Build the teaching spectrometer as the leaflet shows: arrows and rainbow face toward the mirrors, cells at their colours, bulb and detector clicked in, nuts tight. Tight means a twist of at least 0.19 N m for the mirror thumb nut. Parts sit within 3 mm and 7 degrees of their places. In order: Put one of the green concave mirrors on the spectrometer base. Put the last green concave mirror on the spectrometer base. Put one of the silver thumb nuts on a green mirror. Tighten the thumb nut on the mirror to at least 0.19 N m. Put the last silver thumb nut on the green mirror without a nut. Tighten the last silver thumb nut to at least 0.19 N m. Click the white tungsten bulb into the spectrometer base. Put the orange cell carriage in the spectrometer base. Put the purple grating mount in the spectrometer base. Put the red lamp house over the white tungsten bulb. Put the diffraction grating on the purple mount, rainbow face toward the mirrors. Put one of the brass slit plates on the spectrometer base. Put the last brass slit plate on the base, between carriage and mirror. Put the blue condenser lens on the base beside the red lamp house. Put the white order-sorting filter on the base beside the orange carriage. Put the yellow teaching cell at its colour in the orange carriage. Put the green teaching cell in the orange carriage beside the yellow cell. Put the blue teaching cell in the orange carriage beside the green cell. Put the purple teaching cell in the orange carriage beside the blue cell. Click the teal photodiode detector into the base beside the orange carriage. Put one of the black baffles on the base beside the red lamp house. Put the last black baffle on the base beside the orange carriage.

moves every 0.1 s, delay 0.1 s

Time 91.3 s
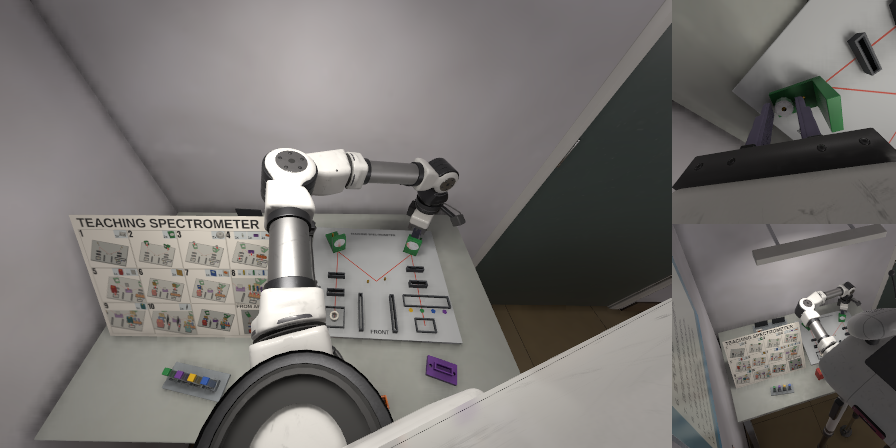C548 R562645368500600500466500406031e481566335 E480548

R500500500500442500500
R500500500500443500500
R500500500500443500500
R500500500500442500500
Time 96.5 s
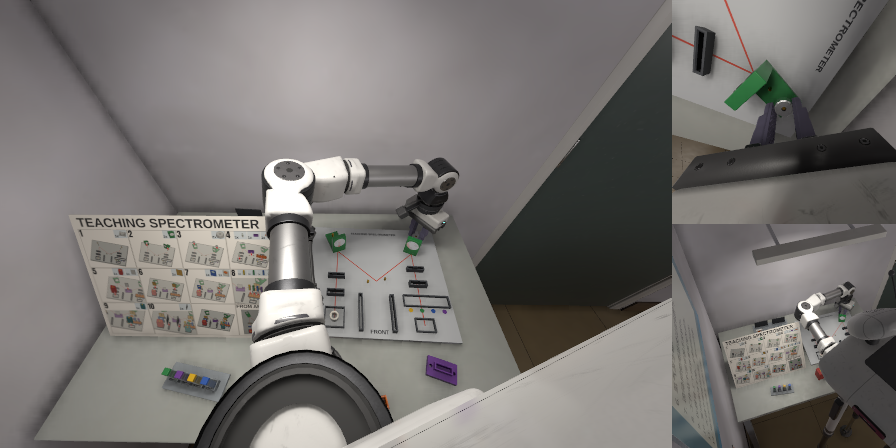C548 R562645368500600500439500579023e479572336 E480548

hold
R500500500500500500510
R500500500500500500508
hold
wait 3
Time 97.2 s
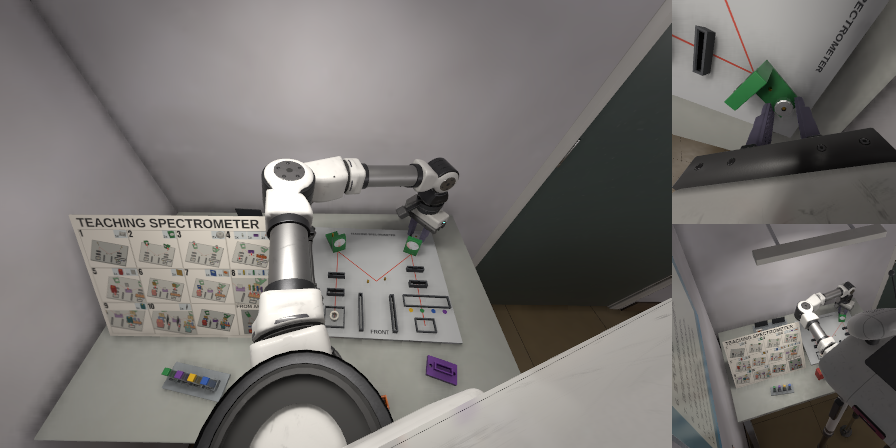C548 R562645368500600500439500579031e479572336 E480548

R500500500500495500500
R500500500500474500500
R500500500500452500500
R500500500500443500500
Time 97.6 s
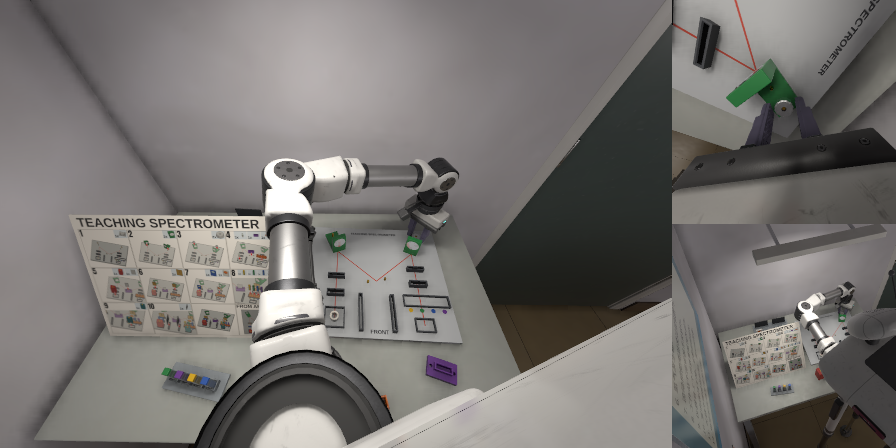C548 R562645368500600500420500561031e479571336 E480548

R500500500500442500500
R500500500500442500500
R500500500500448500483
R500500500500469500500
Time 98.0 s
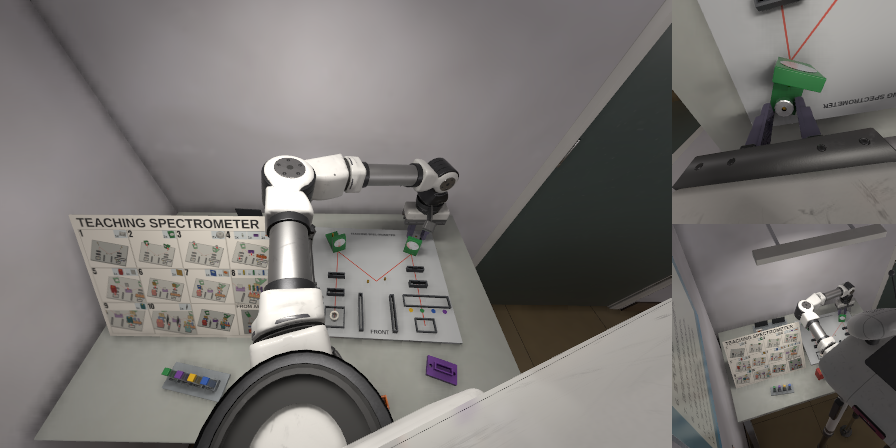C548 R562645368500600500402500479031e480570335 E480548

R500500500500489500500
hold
hold
hold
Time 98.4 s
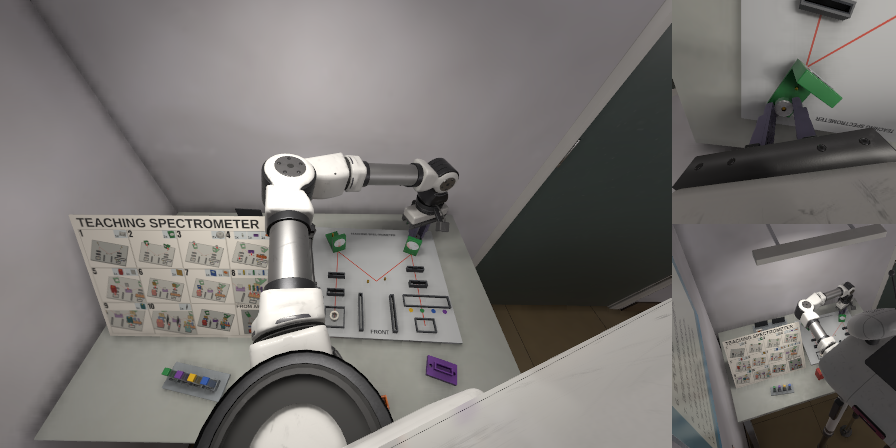C548 R562645368500600500408500462024e480569335 E480548

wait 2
R500500500500506500500
R500500500500512500500
R500500500500514500500
R500500500500514500500
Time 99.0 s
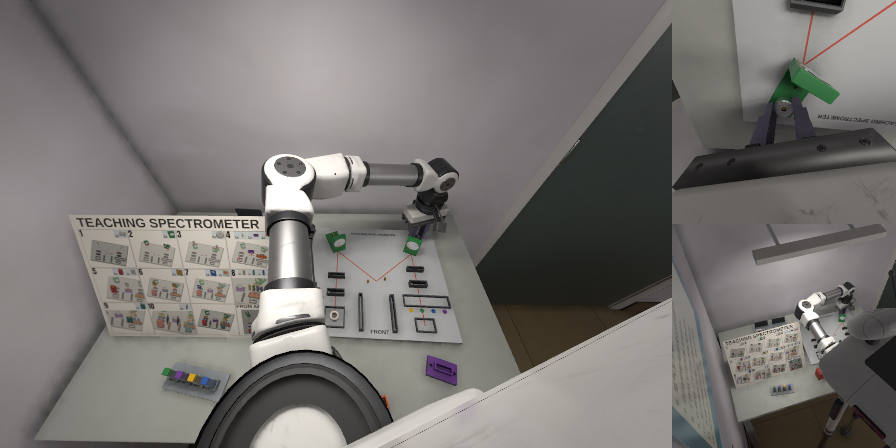C548 R562645368500600500403500475024e480570335 E480548

R500500500500514500500
R500500500500514500500
R500500500500511500500
R500500500500497500500
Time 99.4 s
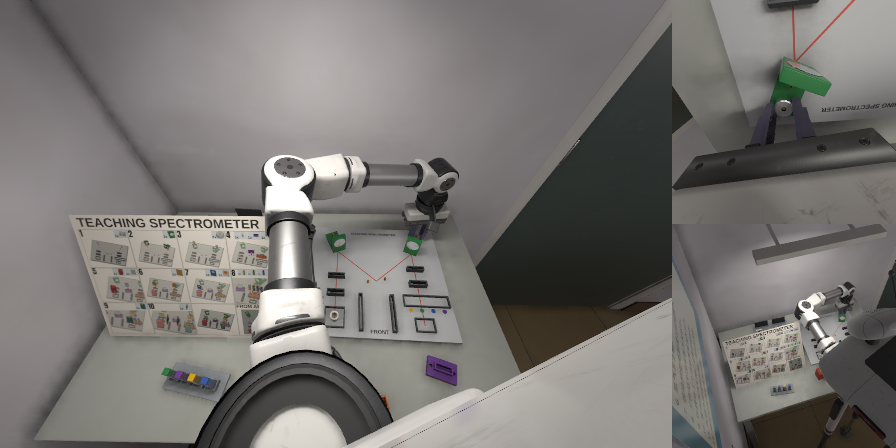C548 R562645368500600500400500492024e480570336 E480548

hold
hold
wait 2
R500500500500500500512
hold
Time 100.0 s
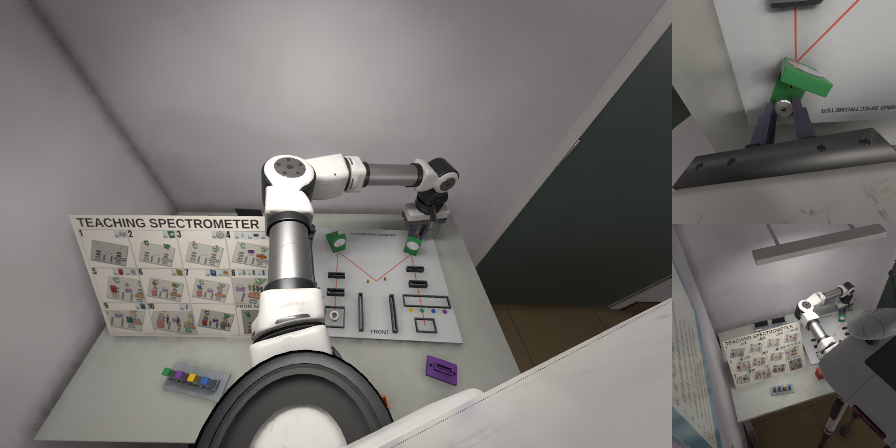C548 R562645368500600500401500487023e480570335 E480548

hold
hold
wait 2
R500499500
R500493500e500493500
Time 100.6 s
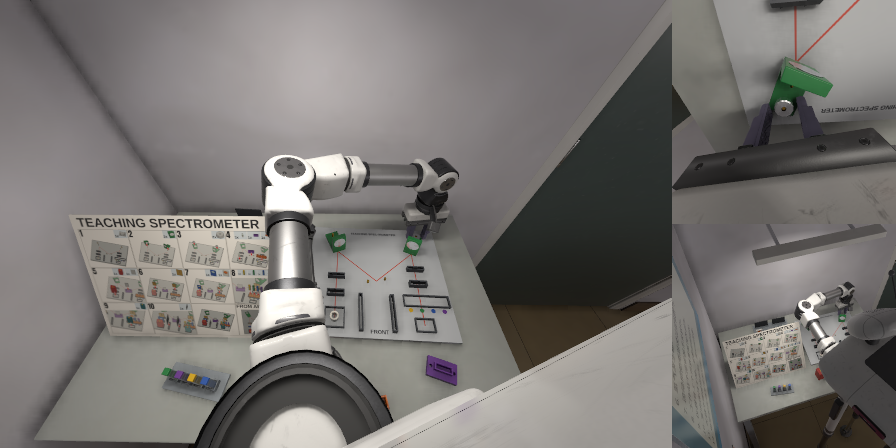C548 R562645368500600500401500487035e480570335 E480548

R500485500e500485500
R500479500e500480500
R500479500e500479500
R500482500e500481500
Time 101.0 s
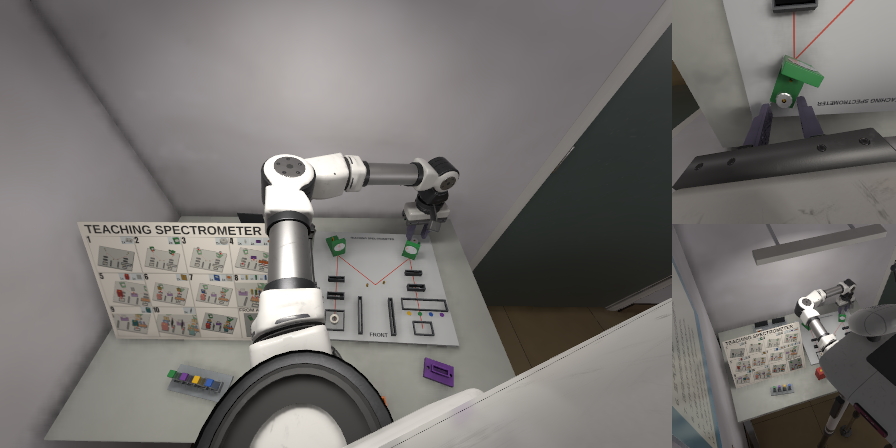C548 R562644368500600500401500487035e479570335 E480548

R500490500e500488500
hold
hold
hold
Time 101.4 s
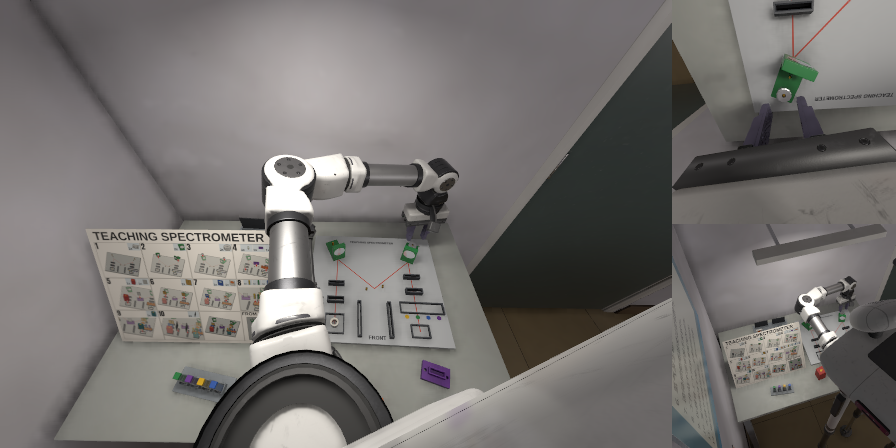C548 R562645368500600500401500487035e480570335 E480548

hold
hold
Re504485499
Re508473498
Re510471497
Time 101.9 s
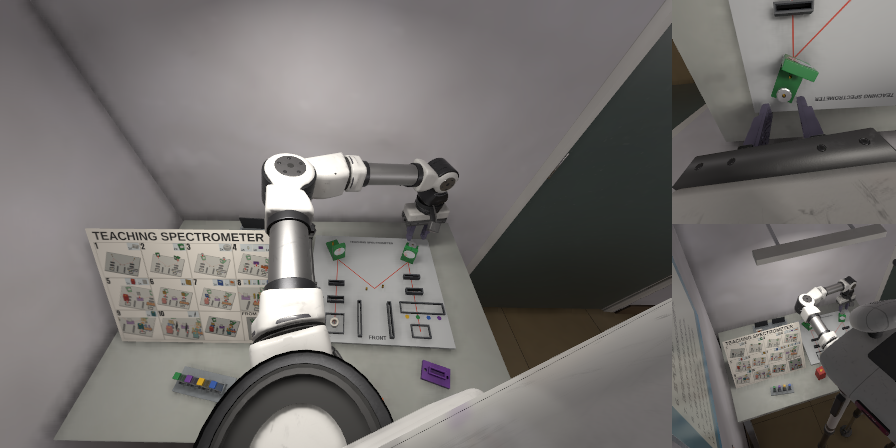C548 R562645368500600500401500487035e481564335 E480548

Re511472496
Re512473495
hold
Re503494499
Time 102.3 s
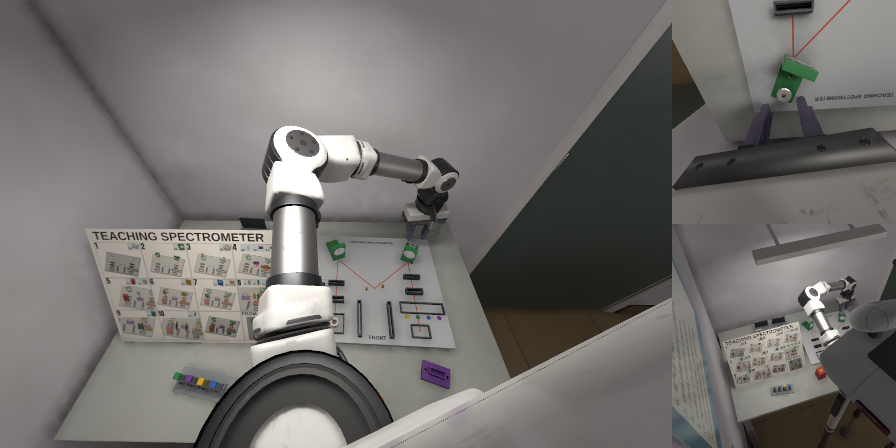C548 R562645368500600500401500487035e485554333 E480548

R499500500
hold
hold
R493494500500499500505
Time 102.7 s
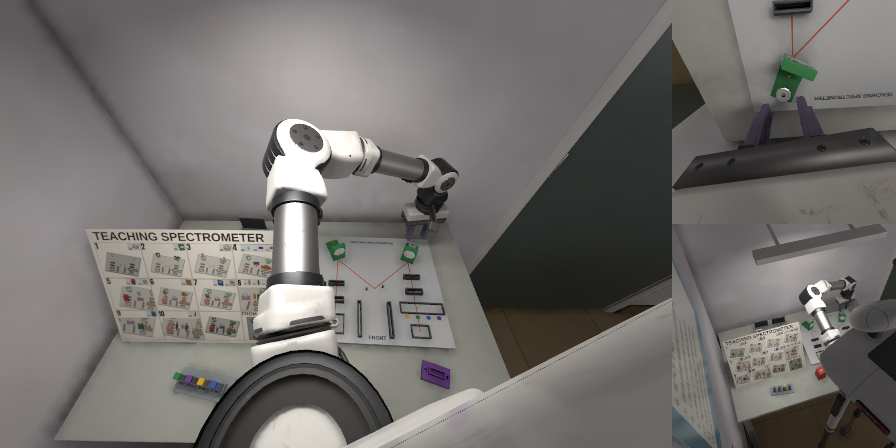C548 R562645368500600500401500487035e485554333 E480548

R484489500
R467491500500497500500e469494493
R452495501501494500500e456499490
R443498501502489500500e451496485
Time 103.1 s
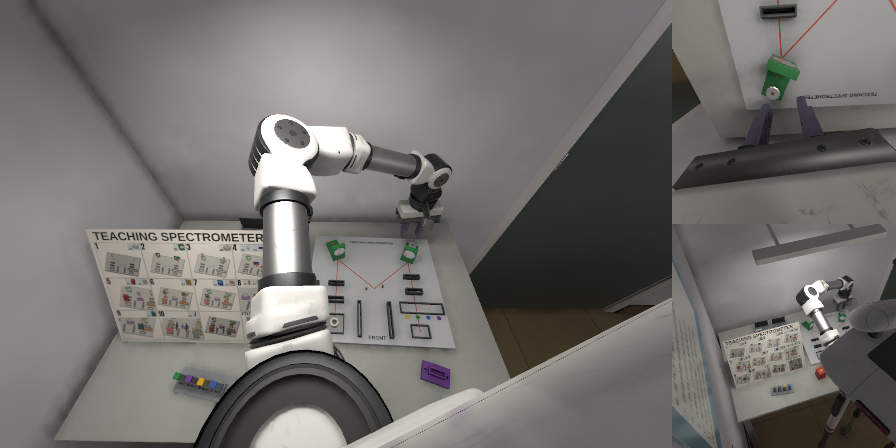C548 R551642368500600501401500483040e473552330 E480548

R439499501503486501500e447500481
R437499501503484501500e449500478
R437501501503483502500e452503476
R437500502503483502500e455504474
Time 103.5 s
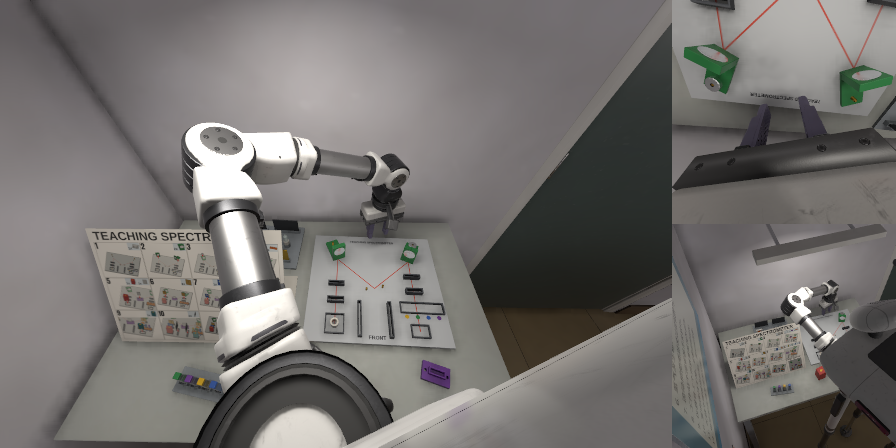C548 R525641368499600505407501462040e451551321 E480548

R437500501503484502500e459501472
R436500501503484502500
R436500501503483502500e465504470
R437500501503483503500e466508469
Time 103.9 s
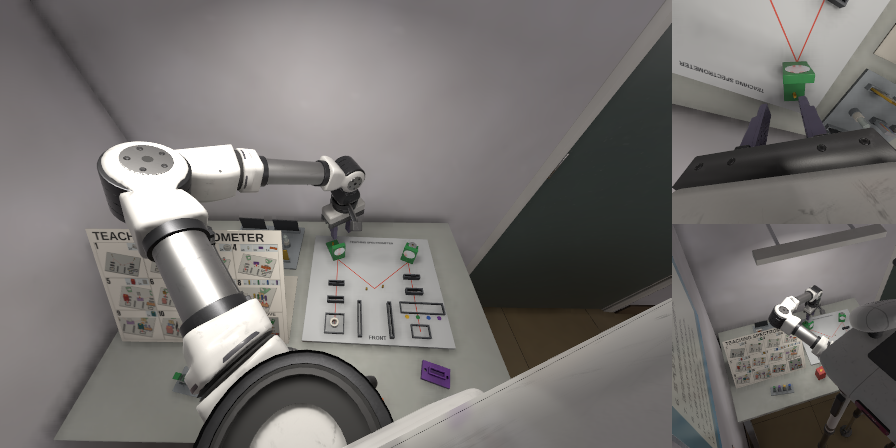C548 R497642368494599509420501440040e434552308 E480548

R437500501502483503500e473501470
R437500500502483503500
R436500500502483503500
R436500501502483503500
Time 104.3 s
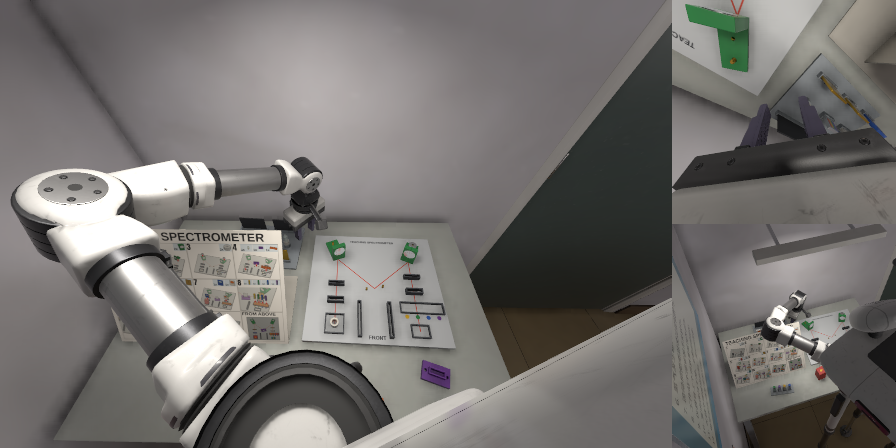C548 R469641368488599510437500422040e424552295 E480548

R436500501502483504500
R436500500502484504500
R436500500502484504500
R436500500501483504500
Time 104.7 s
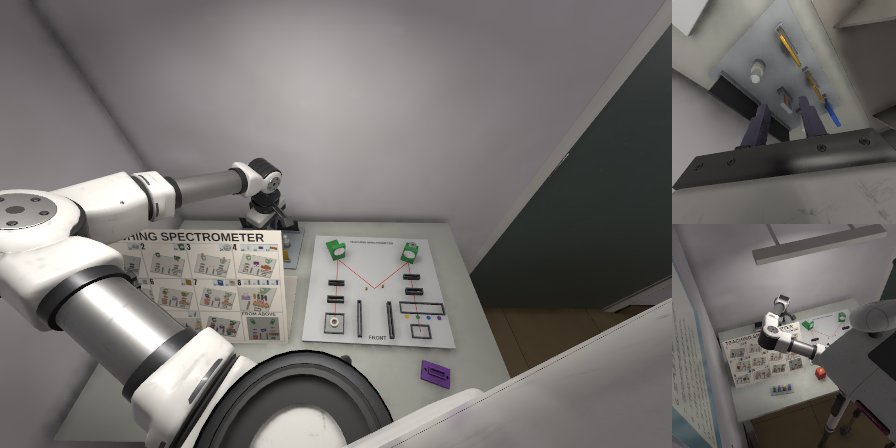C548 R442641368481598509459500409040e419551286 E480548

R436500499501483504500
R436500499501483504500
R436500499501483504500
R436500500500484504500
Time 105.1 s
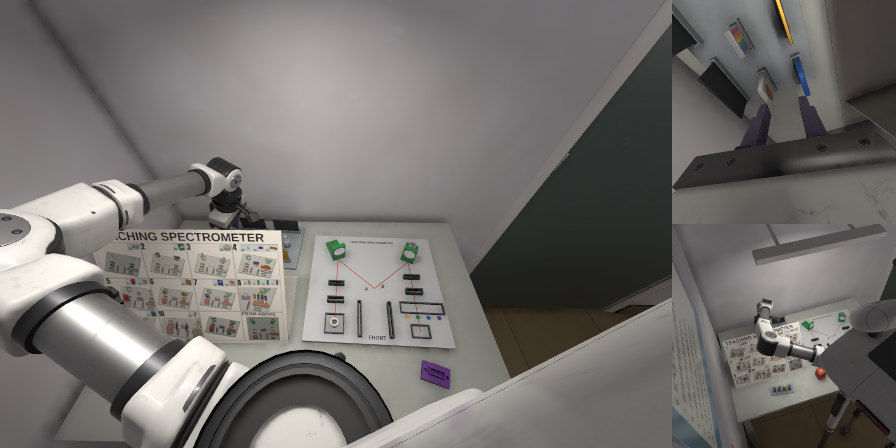C548 R413641367474596504484500401040e416553282 E480548

R437500500500484504500
R438504499500484504500
R440508499500485504500
R447520499500489503500
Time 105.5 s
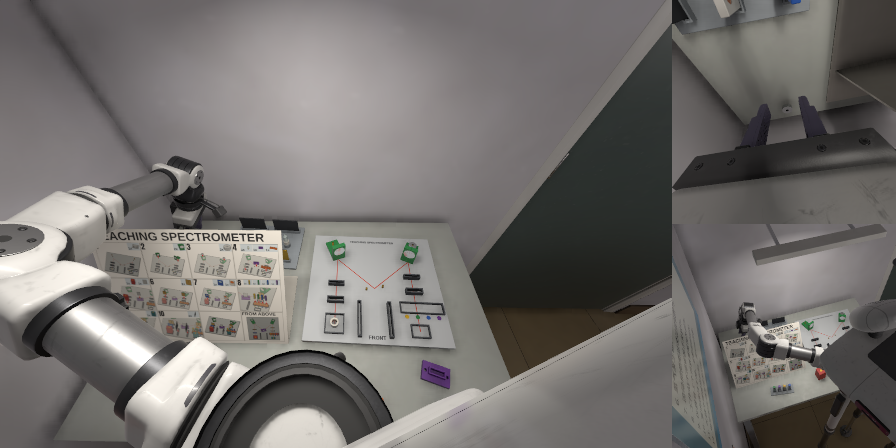C548 R386642367469595497508500400040e416560285 E480548

R458529500500493503500
R476528500500496502500
R491521501
R499513501
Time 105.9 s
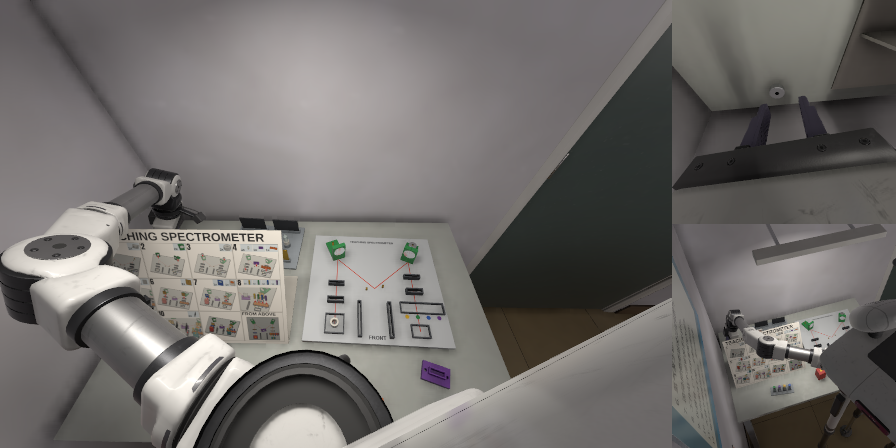C548 R371653366467594493519500402040e416570289 E480548

R500506500
R500502501
hold
hold
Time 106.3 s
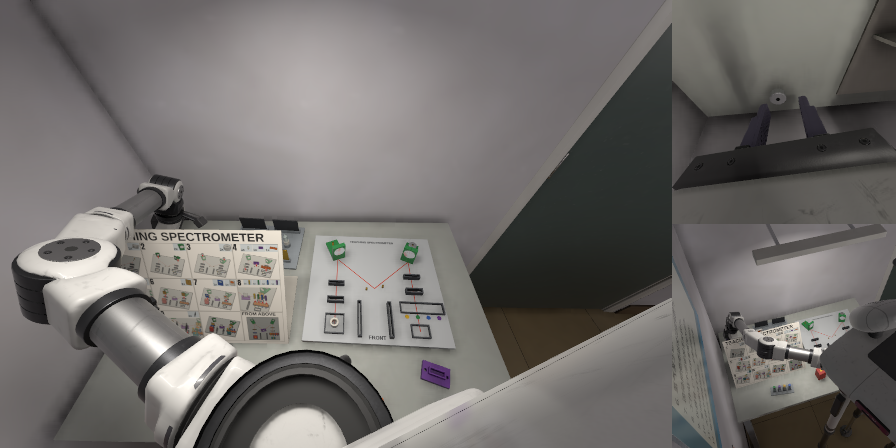C548 R370655367466594494518500402040e416571289 E480548

hold
hold
Re502494501
Re505487505
R500500500e508483510
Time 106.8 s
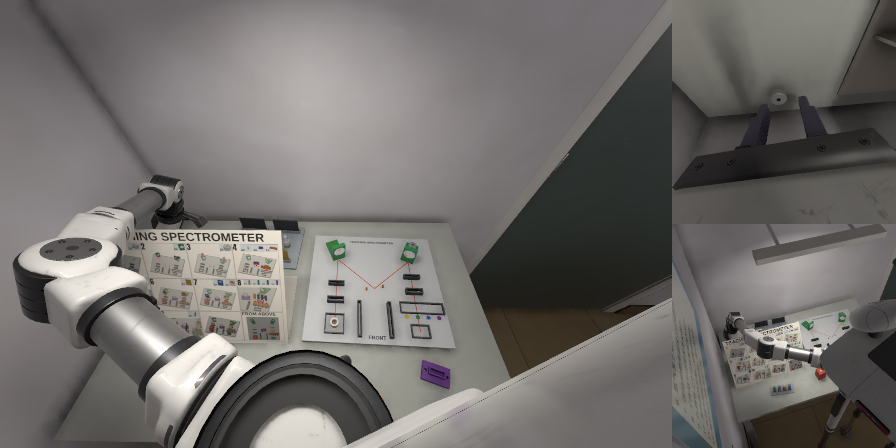C548 R370656367466594494518500402040e417569291 E480548

Re510482512
Re510483511
R500499500e511484512
Re511486512
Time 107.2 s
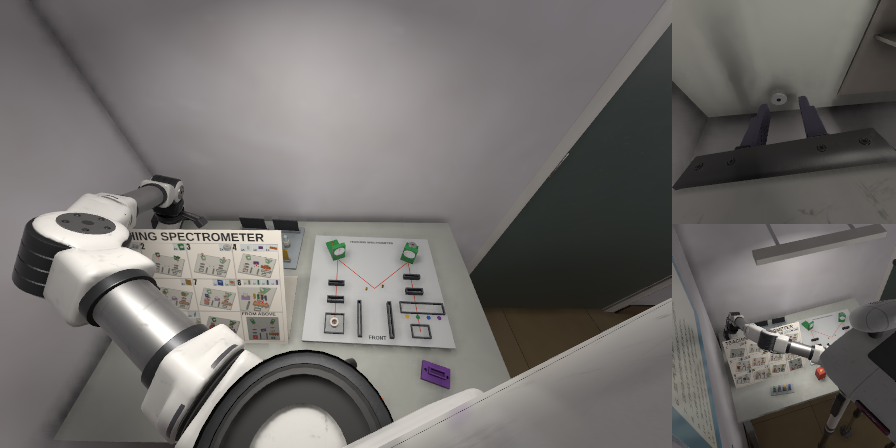C548 R371656367466594494518500402040e422561296 E480548

hold
hold
hold
R498506502
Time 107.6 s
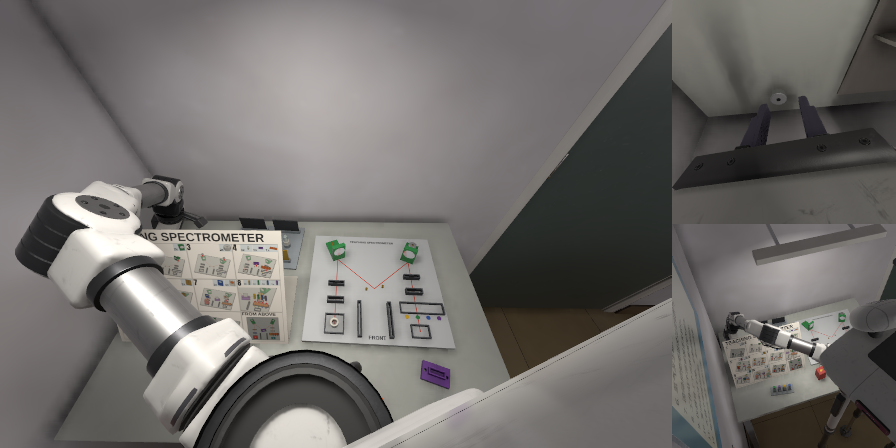C548 R371655367466594494518500402040e423559297 E480548

R496511504e497517501
R497513504e496519500
R497512502500500500474e497516501
Re499508502
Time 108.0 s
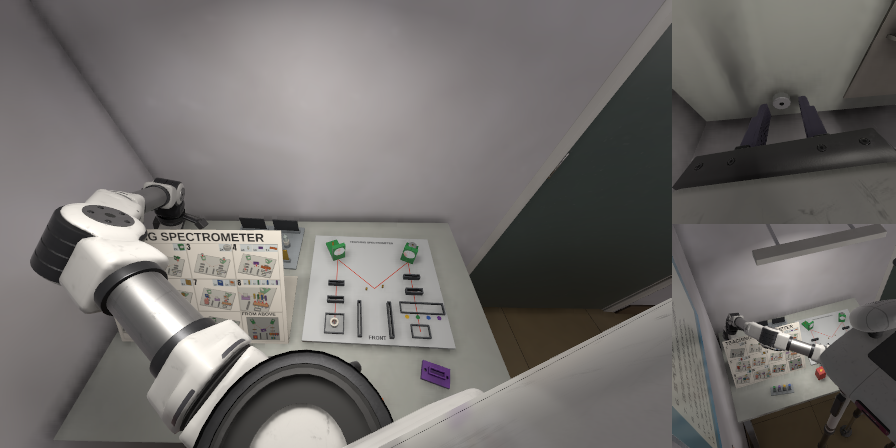C548 R369660368467594494518500402040e422566298 E480548

R500502501
hold
R500500500
hold
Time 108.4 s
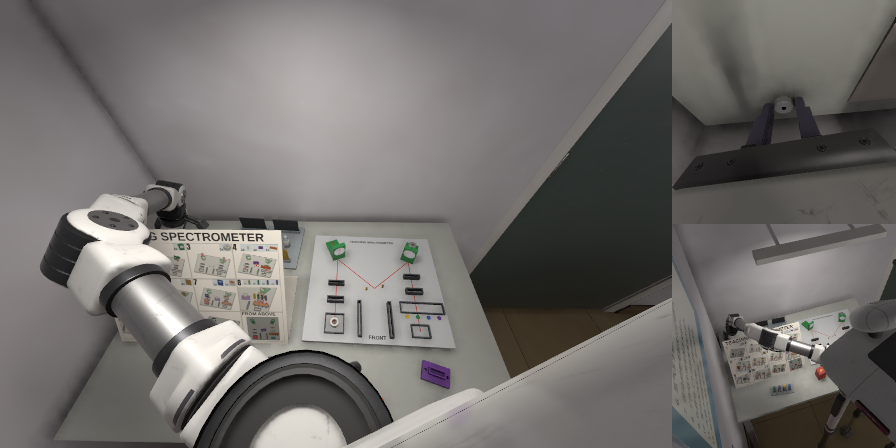C548 R369661368467594494518500402024e422567298 E480548

R500498500
R501489500500499500500e497497496
R504478500500497500500e495493491
R512468498500491500500e495488490
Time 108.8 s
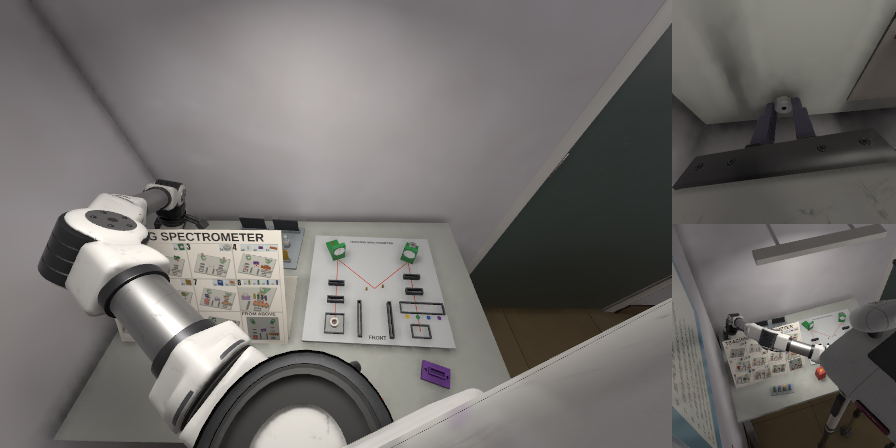C548 R370658368467594493519500402023e421565296 E480548

R524464497500483500500e497486491
R536469496500474500500e500489497
R546477496499466500500e505493504
R554486495499462500500e508493509
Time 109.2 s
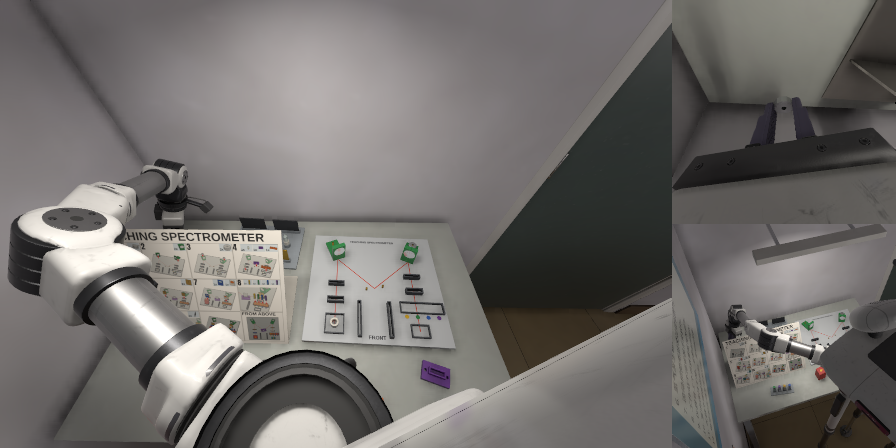C548 R382644367470594484547501412023e421560294 E480548

R558493495499461500500e509494511
R560497495499461500500
R561499495500460500500
R561501496500460500500
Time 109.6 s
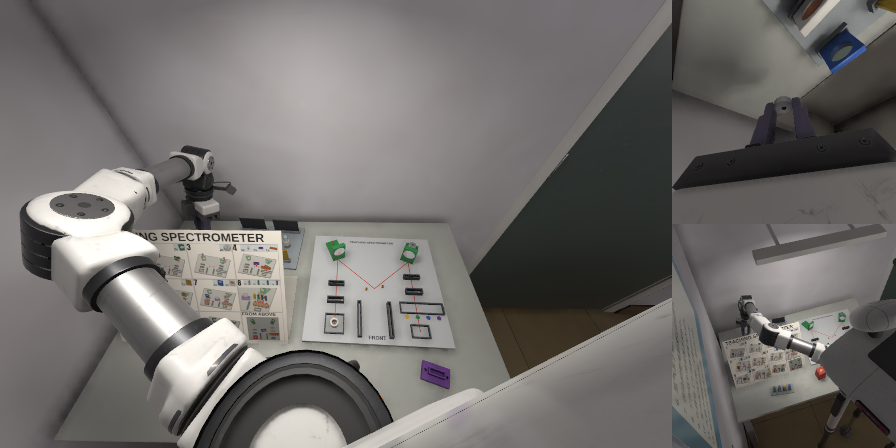C548 R406641365483594470588500452023e424557298 E480548

R561501496499460499500
R562501497499460499500
R562500498500460500500
R561500498500460500500e503490499
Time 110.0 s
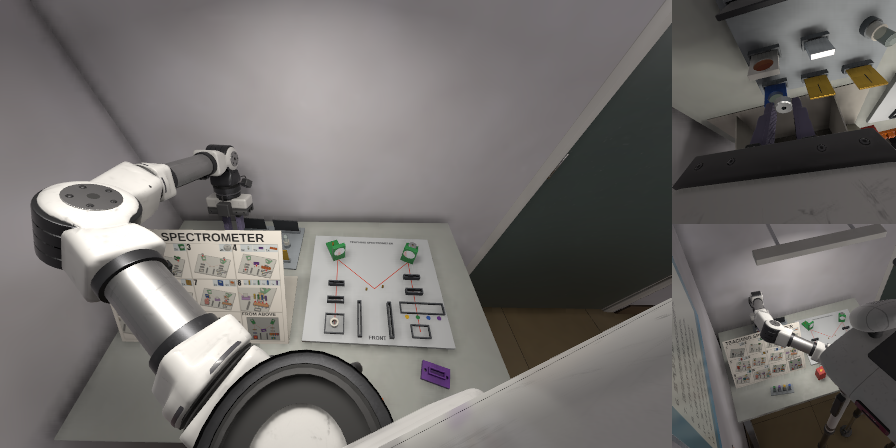C548 R432641364503594465600500509023e426556300 E480548

R561500498500460499500e503488498
R561501499500460499500e497497494
R561500499500460499500e495500493
R561500500500460499500e498495495
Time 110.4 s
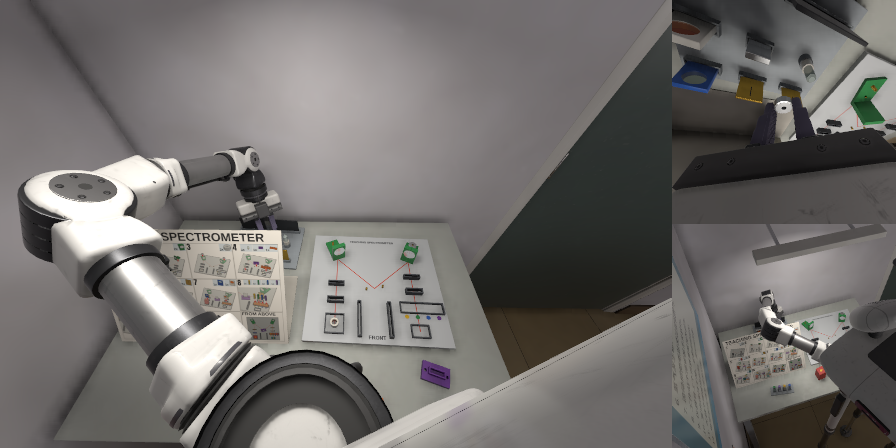C548 R458641363521594473578501563023e425553298 E480548

R560500501500460499500e499496497
R559500503500461499500e501495499
R556500505500463499500e502498502
R548500508500469499500e507496507
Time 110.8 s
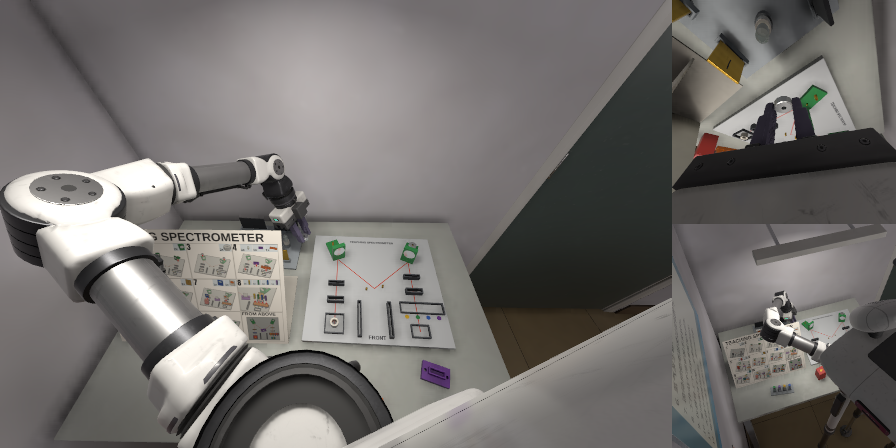C548 R483641364533594489531500595023e426550298 E480548

R538502510500477499500e508500510
R525509510500484500500e505510511
R515517509500490500500e503515511
R507520506500495500500
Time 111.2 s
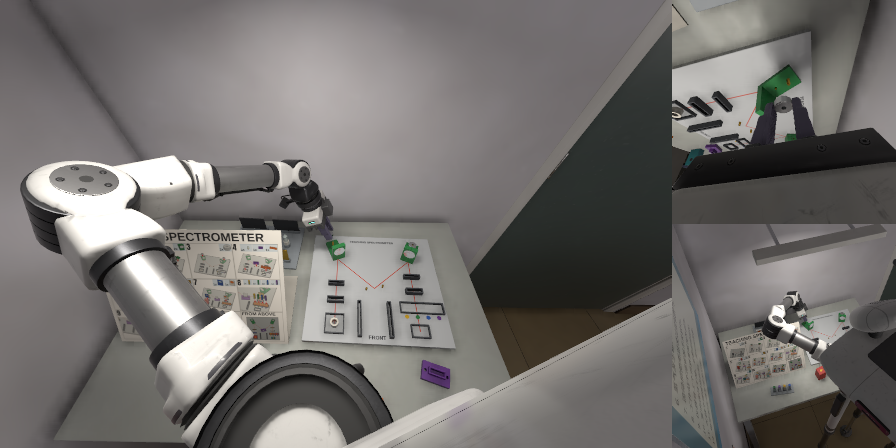C548 R497643369535594500499501600023e429553303 E480548

R503518503501498500500
R501511501501499500500
R500505500
hold
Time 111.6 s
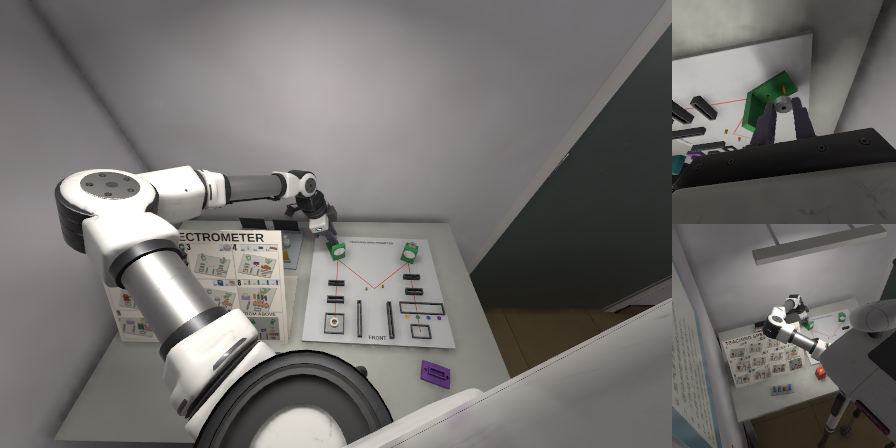C548 R499650370535594501496500600023e430556304 E480548

R500501500
hold
hold
hold
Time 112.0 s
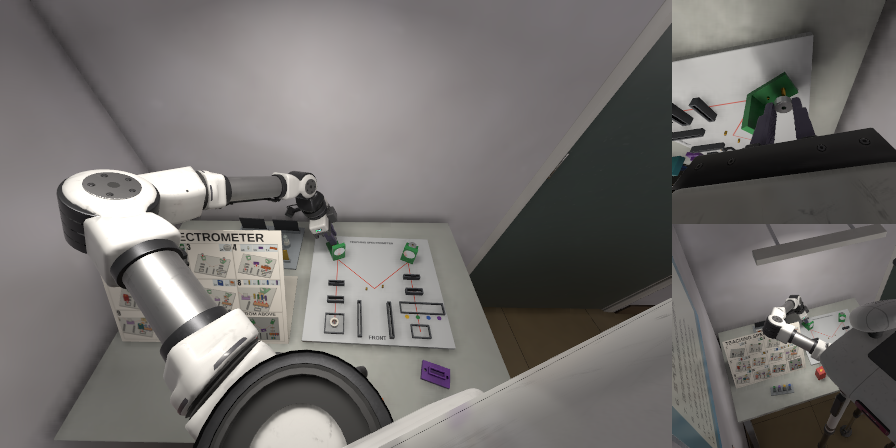C548 R499650370535594502496500600023e430556305 E480548

R499500500
R499502501
R499505501500500501500
R499506501
R499506500
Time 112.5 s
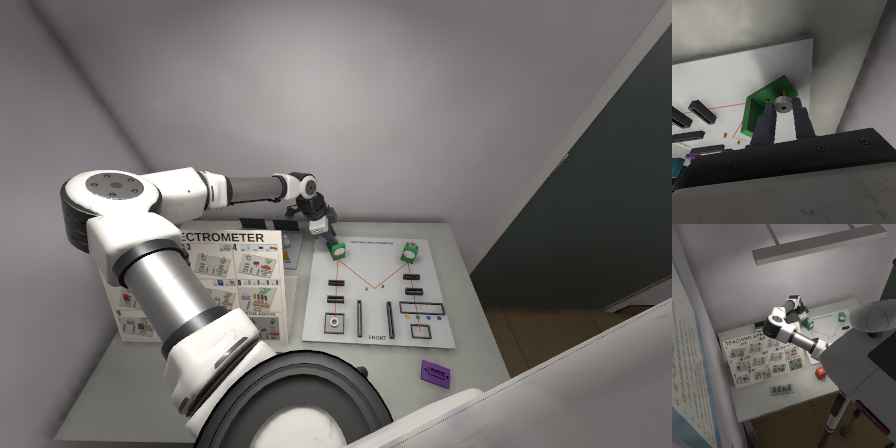C548 R498652370534594502496500600023e430557305 E480548

R500506500
R500506500
R500506500
R500505500
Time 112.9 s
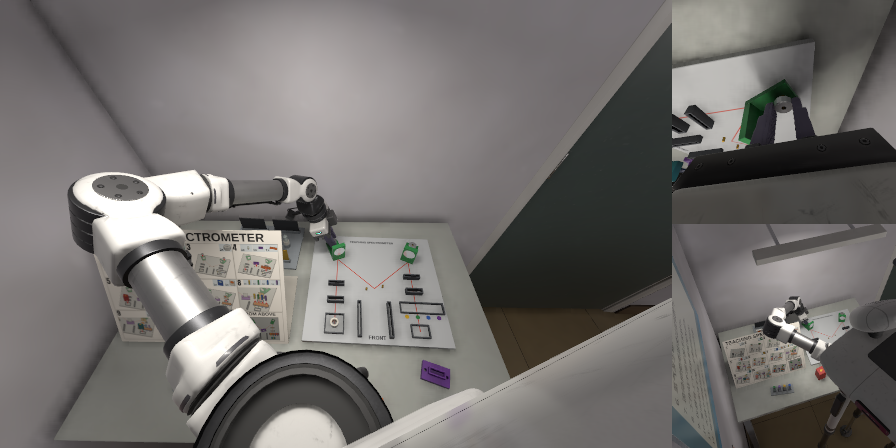C548 R498654370534594502496500600023e430558306 E480548

R500500500500500500500
hold
hold
R499500500
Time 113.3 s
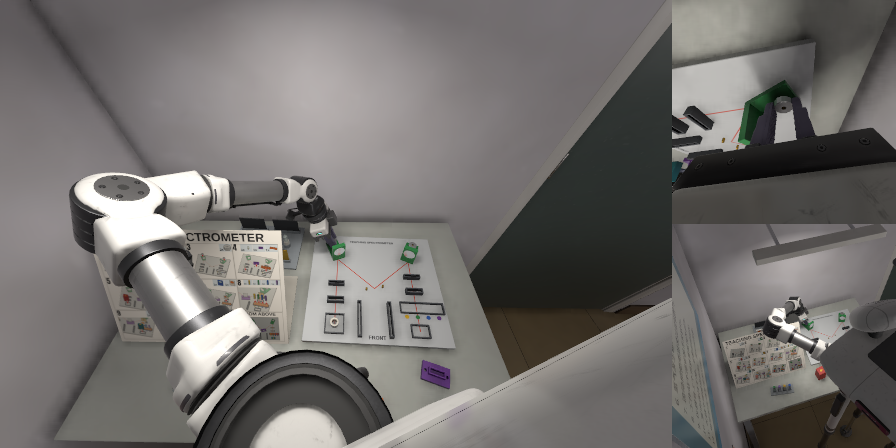C548 R498654370534594502496500600023e430558306 E480548

hold
hold
R499500500500500500510
hold
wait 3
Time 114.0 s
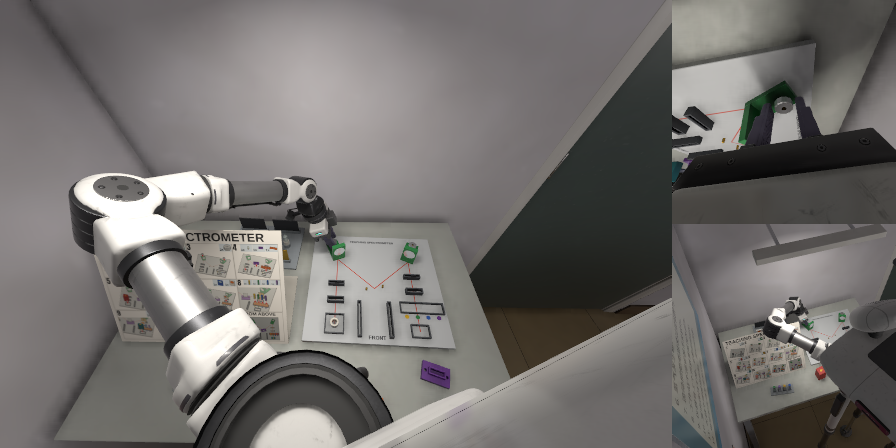C548 R498654370534594502496500600033e430558306 E480548

R500500500500500505500
R500501499500500511500
R500501499500500515500e523480515
R499501500500500516500e520489514
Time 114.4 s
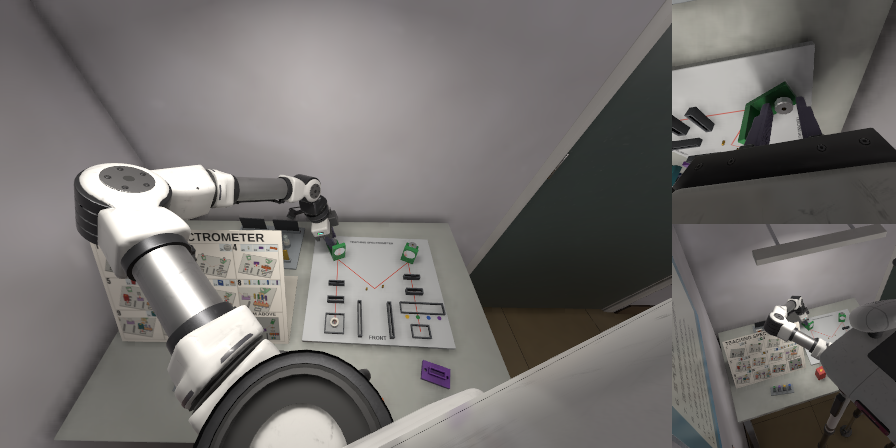C548 R498655370524597501496500600033e436552310 E480548

R499502500499500516500e518496514
R499502500499500515500e517500514
R499501501500500511500
R500500500
